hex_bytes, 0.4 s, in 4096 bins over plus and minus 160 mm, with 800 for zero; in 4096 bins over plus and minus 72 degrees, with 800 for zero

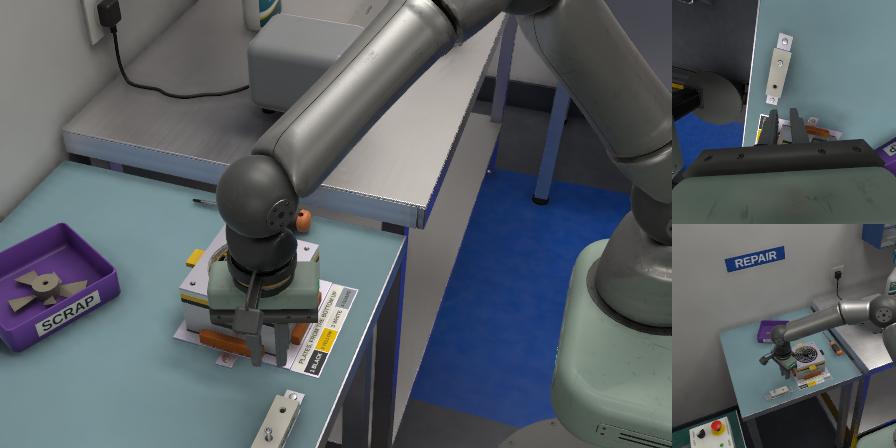R -73 702 602, 0 100 0, -100 0 -1, 16. Base. Camera 1586, 0 65 76, 100 0 0

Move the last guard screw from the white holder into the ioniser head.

9A87FB86E800800800DA5800800800
